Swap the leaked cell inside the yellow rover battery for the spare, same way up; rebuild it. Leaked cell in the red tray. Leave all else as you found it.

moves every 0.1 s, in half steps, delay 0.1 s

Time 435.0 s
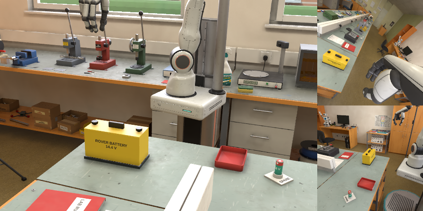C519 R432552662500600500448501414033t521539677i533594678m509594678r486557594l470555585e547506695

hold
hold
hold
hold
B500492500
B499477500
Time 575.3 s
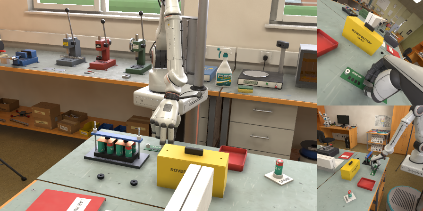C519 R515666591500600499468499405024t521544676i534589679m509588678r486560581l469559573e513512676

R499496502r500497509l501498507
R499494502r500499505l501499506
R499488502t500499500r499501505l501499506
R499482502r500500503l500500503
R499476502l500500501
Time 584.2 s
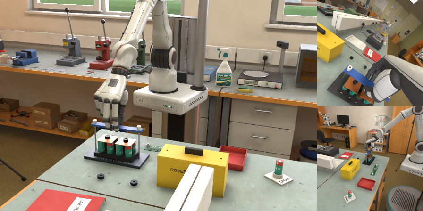C519 R462635574500600500469500405023t522546676i534590678m509590678r485561580l469559572e498509685

R499488502
R499488502
hold
hold
hold
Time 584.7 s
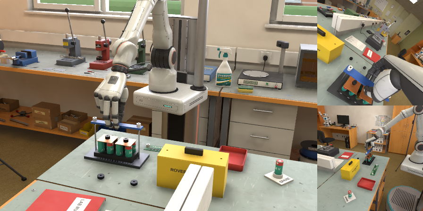C519 R462633574500600500469500405023t522546676i534590678m509590678r485561580l469559572e499509686

R501494503
R501492503
R499488502
R499486502
R501484503
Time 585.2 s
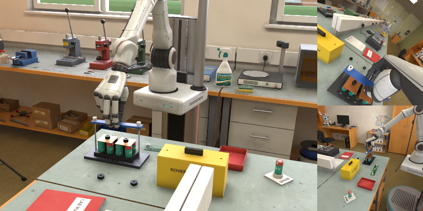C519 R462631574500600500469500405023t522546676i534590678m509589678r485561580l469559572e499508687

R501482503
R499478502
R500474500
R501470491
R502468480
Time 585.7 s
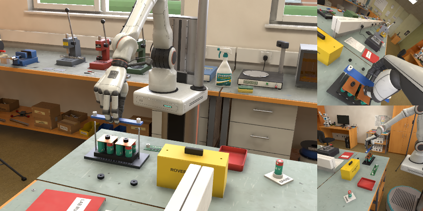C519 R462626574500600500468500405023t522545676i534590678m509589678r485561580l469559572e500508689

R505476456
R508486435500498500500
R510494420
R508498412
R510508413
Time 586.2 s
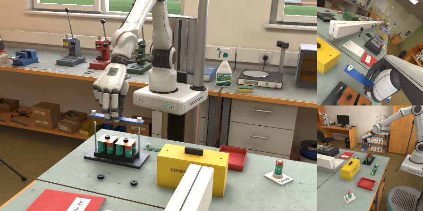C519 R463622558500600501469501405023t522545676i534590678m509589678r485561580l469559572e498512676

R510520417
R509542431
R507564446
R504578458496498500500
R504580465
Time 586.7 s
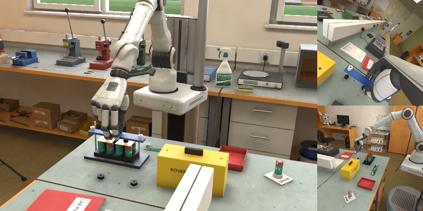C519 R465633538500600502469502405023t522545676i534590678m509589678r485561580l469559572e495523658

R503578472497500501500
R503572476498500503500
R501564482
R501556487
R501544494
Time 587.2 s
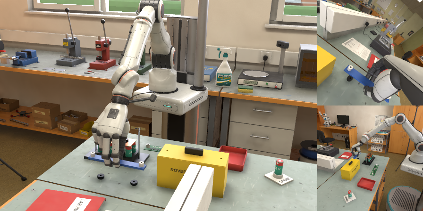C519 R466653530499600502470502405023t522545676i534590678m509589678r485561580l469559572e493534646

R501536498
R500526500t500516496m500492497
R499520502
R499510502
R498506503
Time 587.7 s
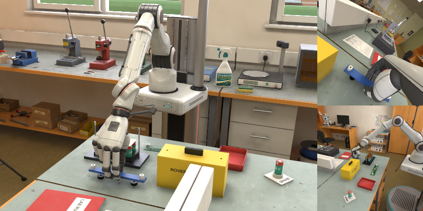C519 R466662529499600501470501405023t522545676i534590678m509589678r485561580l469559572e492537643

hold
R499500502
hold
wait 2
R501498503
R501502503
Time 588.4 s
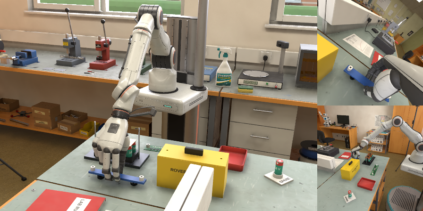C519 R466663529499600501470500405023t522545676i534590678m509589678r485561580l469559572e492538643

R501504503
R498506503
R499504502
R499504502
R499504502
